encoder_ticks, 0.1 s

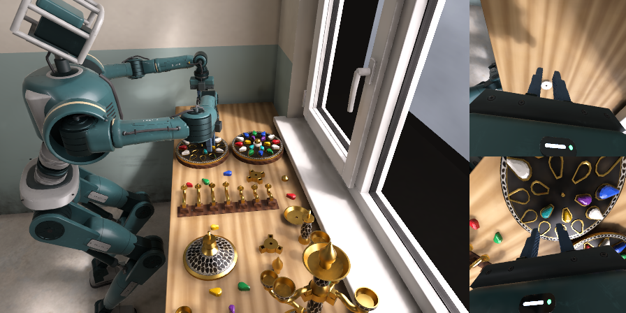R joints 89 11 -100 81 -90 79 -76, 478 5 761, 1 1 -100, 56 83 1, 34. L joints 68 46 -60 70 -109 97 88, 554 364 783, 1 -1 -100, 94 -35 1, 21. Torso joints 259. Base. Camera 158 -1090 1505, 30 76 -57, 93 -36 0
3059,2172,906,2971,1027,2944,1184,34,2820,2577,1370,2849,810,3150,3053,21,259,0,0,2048

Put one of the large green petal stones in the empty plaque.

3069,2267,897,3095,1015,2942,1305,34,2820,2577,1370,2849,809,3151,3053,21,259,0,0,2048
